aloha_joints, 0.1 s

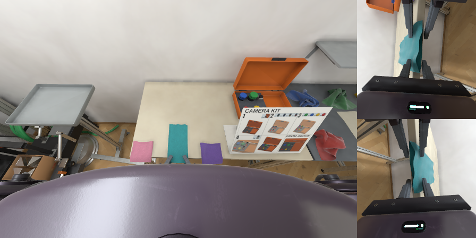R joints -2 33 -97 88 66 -2 -50, 268 -36 -6, 85 40 -36, 39 0 92, 29. L joints 5 34 -106 88 70 -5 -47, 268 46 -6, 84 -42 -35, -38 1 -92, 28. Torso joints 832. Base. Head 0 60. Camera 130 0 725, 49 0 -87, 0 -100 0
[0.082, 0.596, -1.847, 1.531, 1.222, -0.094, -0.812, 0.26, -0.030, 0.576, -1.690, 1.537, 1.152, -0.039, -0.877, 0.26, 0.832, 0.000, 0.000, 0.000, 0.001, 1.051]

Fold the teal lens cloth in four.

[0.060, 0.588, -1.853, 1.528, 1.266, -0.062, -0.820, 0.00, -0.047, 0.576, -1.702, 1.541, 1.188, -0.007, -0.892, 0.00, 0.835, 0.000, 0.000, 0.000, 0.002, 1.050]
